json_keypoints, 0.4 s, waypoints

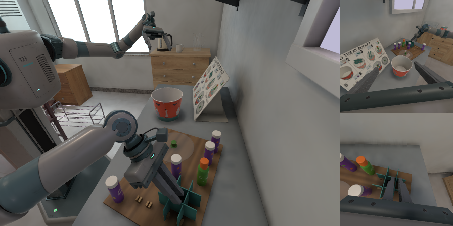R 700 -508 108, 49 -26 -83, -45 -89 2, 14. L 691 269 353, 27 -81 -52, -89 -41 18, 128. Base. Camera 676 -727 544, 5 82 -57, 100 -8 -3
{"right": {"points": [641.4, -476.1, 207.7, 707.8, -492.2, 107.6, 692.4, -522.8, 108.2]}, "left": {"points": [658.8, 366.3, 415.5, 624.5, 238.7, 366.2, 756.9, 299.3, 339.5]}, "base": [0.0, 0.0, 0.000]}

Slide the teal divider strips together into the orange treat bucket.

{"right": {"points": [662.7, -489.2, 228.0, 704.0, -479.1, 114.1, 708.3, -516.6, 118.8]}, "left": {"points": [658.8, 366.2, 415.4, 624.5, 238.7, 366.0, 756.9, 299.2, 339.5]}, "base": [0.2, 0.3, 0.001]}
